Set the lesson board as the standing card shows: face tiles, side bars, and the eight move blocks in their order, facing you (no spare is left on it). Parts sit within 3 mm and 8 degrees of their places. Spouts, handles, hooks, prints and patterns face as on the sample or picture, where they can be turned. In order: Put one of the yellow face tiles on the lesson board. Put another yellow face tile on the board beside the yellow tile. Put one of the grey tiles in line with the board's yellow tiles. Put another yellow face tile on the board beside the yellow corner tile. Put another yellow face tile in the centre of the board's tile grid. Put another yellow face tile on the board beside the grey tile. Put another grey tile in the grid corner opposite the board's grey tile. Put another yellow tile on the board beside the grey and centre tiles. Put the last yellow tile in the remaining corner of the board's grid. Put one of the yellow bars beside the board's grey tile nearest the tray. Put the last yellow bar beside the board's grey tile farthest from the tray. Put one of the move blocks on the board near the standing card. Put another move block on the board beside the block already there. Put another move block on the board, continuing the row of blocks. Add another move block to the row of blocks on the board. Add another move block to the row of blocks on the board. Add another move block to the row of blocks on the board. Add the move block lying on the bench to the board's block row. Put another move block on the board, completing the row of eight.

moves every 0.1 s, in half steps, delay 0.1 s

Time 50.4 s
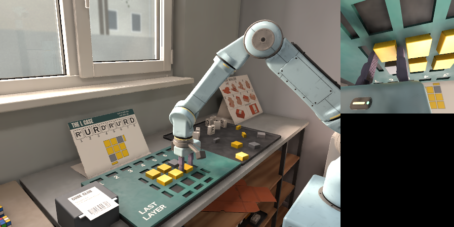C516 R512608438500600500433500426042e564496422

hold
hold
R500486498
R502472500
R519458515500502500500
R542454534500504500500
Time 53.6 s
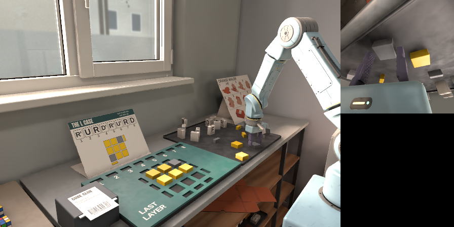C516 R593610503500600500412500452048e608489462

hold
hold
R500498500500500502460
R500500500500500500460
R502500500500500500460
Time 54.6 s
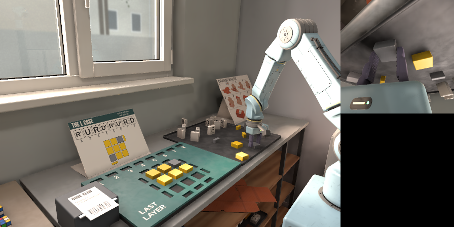C516 R594611503500600500412500452037e608489462

hold
R500486500
R498472496
R481458481500498500500
R460454460498496500500
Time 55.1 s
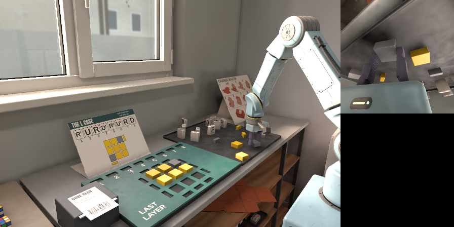C516 R592605501500600500413500452037e608486458

R438462434500492500500
R420476417500490500500
R411488411500490500500
R409494407498490500500
R411498407498490500500
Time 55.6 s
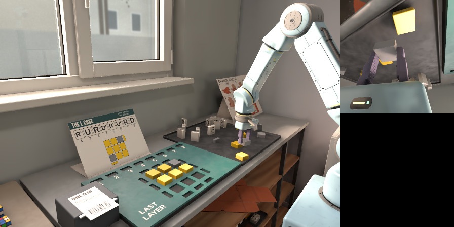C516 R571599479500600500417500444037e599480442

R411500407500492500500
R411500409500492500500
R409500409500490500500
R409500407500490500500
R411500409498490500500
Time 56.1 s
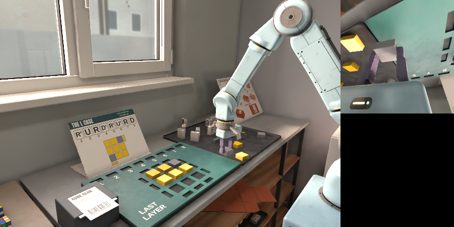C516 R547599454501600500422501437037e586481427

R413500411498490500500
R413502409500490500500
R411502407500490502500
R411502409500492502500
R411504411500492500500
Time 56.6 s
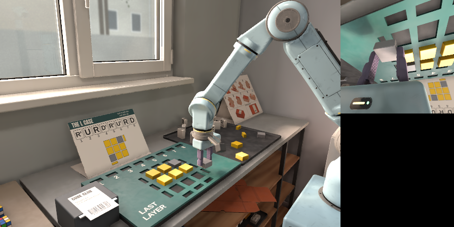C516 R523599428500600500428500431037e574486414

R413506411500490500500
R424512422498492500500
R439516437498494500500
R458520458500496500500
R479520479
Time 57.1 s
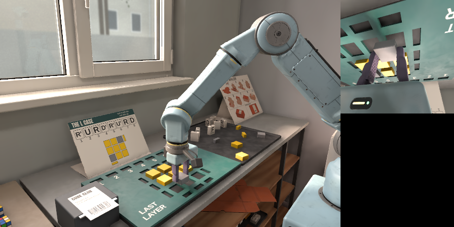C516 R504603409501600500433501426037e563495404

R494512496
hold
hold
hold
R500502500500498502500
R500508500
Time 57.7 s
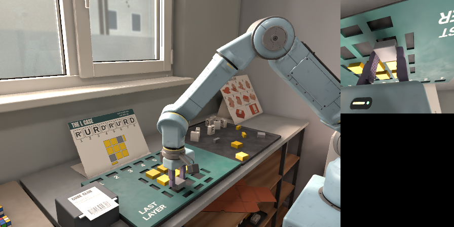C516 R504604408501600500433500426037e562496404

R500512500
R500516500
R500512500
R500508500
R500504500
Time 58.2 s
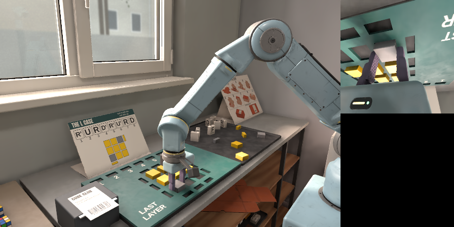C516 R503607408500600500433500425037e560497404

hold
hold
R500500500500500500510
R500500500500500500505
hold
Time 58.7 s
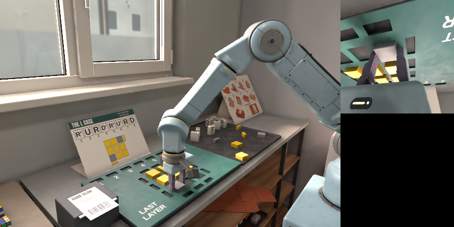C516 R503608408500600500433500425040e560497404

hold
hold
hold
R500486500
R502472502
R515458519
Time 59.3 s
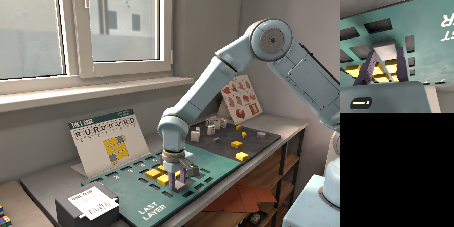C516 R504605408500600500433500425042e562496404

R532454544500502500500
R554464573500504500500
R571480594500504500500
R578492603500506500500
R580496605500506500506
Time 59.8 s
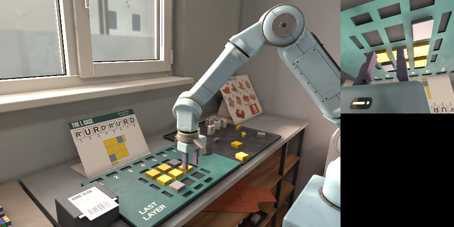C516 R516597426500600500431500427042e571488411

R578498605500504498500
R578500605500504498500
R578500603500506500500
R578500605500506500500
R576500602500506500500
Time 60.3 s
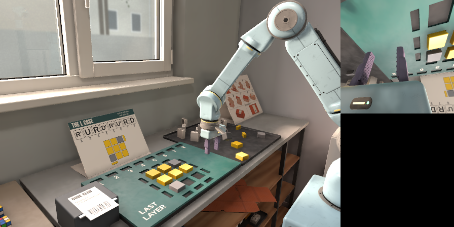C516 R540597458500600499427499431048e585483430

R578500603502506500500
R580500605502506500500
R578502605500506498500
R576508604500506498500
R577512600500504500500
